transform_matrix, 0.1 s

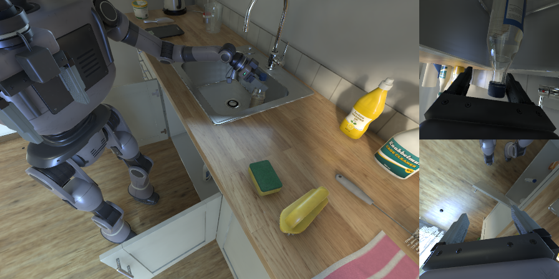R 320 -189 1210, 0 -1 -100, 0 100 -1, 94. L 632 461 948, 86 5 -51, -6 100 1, 72. Camera 644 -352 1445, -20 63 -75, 94 33 2
right matrix: -1.000 -0.001 -0.002 0.320 -0.001 1.000 -0.009 -0.189 0.002 -0.009 -1.000 1.210; gripper: 0.094
left matrix: -0.508 -0.060 0.859 0.632 -0.026 0.998 0.055 0.461 -0.861 0.005 -0.509 0.948; gripper: 0.072

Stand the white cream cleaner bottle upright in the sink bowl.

right matrix: -1.000 -0.001 -0.001 0.320 -0.001 1.000 -0.009 -0.189 0.001 -0.009 -1.000 1.210
left matrix: -0.507 -0.060 0.860 0.632 -0.024 0.998 0.056 0.461 -0.861 0.008 -0.508 0.950; gripper: 0.076
